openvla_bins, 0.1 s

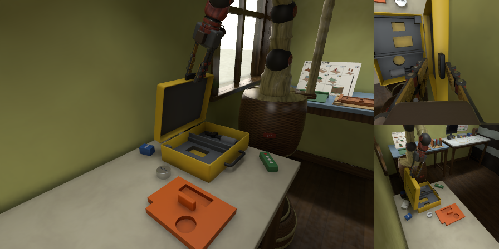R 28 -198 787, -29 75 59, -71 -58 39, 39. Base. Camera 454, -2 -92 -38

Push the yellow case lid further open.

126 126 128 128 128 128 76 128 128 128
